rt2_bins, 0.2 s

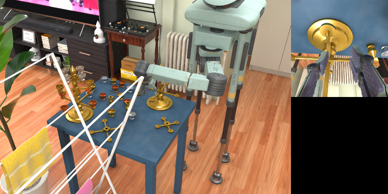R 492 -240 126, -54 -6 -84, 11 -99 0, 42. Base. Camera 1770 406 1044, -73 -39 -56, -47 88 0

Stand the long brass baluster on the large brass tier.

0 162 103 128 128 130 154 151 128 128 128
